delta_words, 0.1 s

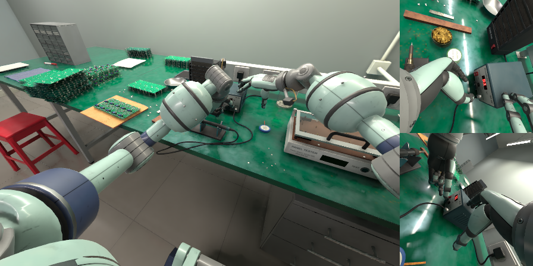R 210 302 608, -7 86 51, -78 -36 51, 96, tips 15 -12 123, 22 105 124, 4 107 125, -13 107 122. L 105 337 585, 67 60 44, 74 -58 -34, 23, tips 15 -21 124, 15 -74 126, 6 -43 74, -10 -40 66. Camera 379, 0 62 78, 100 0 0

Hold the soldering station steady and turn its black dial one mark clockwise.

R right 3 down 8 near 2 tipnear 1 tipright 1 close 8t500500500i502486504m500500500 L right 1 down 1 away 2 open 1t500500500i500500500m500500500r500500500
